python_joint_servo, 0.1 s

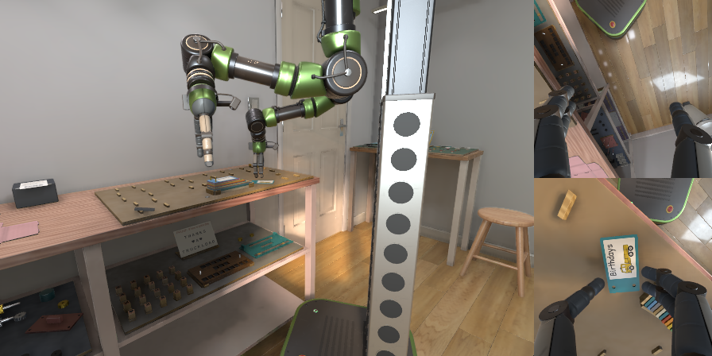R joints -23 -4 83 -39 -88 -75, 407 -158 57, 0 0 -100, -22 98 0, 51, tips 0 -34 145, 12 33 147, -12 33 146. L joints 22 -12 116 -42 -110 -89, 321 392 213, 0 0 -100, -58 82 0, 126, tips 0 75 145, 12 -74 147, -12 -74 147. Torso joints 839. Base. Camera -19 923 295, 33 -92 -22, -94 -34 -3
right.servo_j([-0.402, -0.074, 1.446, -0.687, -1.537, -1.304])
right.gripper.move(0.051)
right.move_thumb(0.000, -0.034, 0.145)
right.move_index(0.012, 0.033, 0.147)
right.move_middle(-0.012, 0.033, 0.146)
left.servo_j([0.382, -0.203, 2.030, -0.728, -1.916, -1.560])
left.gripper.move(0.126)
left.move_thumb(0.000, 0.075, 0.145)
left.move_index(0.012, -0.074, 0.147)
left.move_middle(-0.012, -0.074, 0.147)
torso.move(0.839)
base.move(0.000, 0.000, 0.000)

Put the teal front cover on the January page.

right.servo_j([-0.401, -0.068, 1.421, -0.687, -1.521, -1.292])
right.move_thumb(0.000, -0.034, 0.146)
base.move(0.000, 0.000, -0.001)
